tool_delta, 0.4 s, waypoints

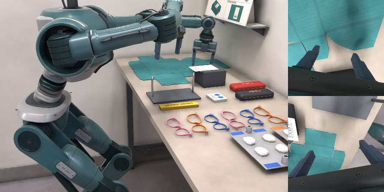R 97 326 1344, -9 98 18, -79 4 -62, 106. L 285 436 1552, -10 99 2, 96 11 -27, 76. Base. Camera 484, 0 36 93, 100 1 0

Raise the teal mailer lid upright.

R480436593508490549500 L501503503499500500500 B500500500
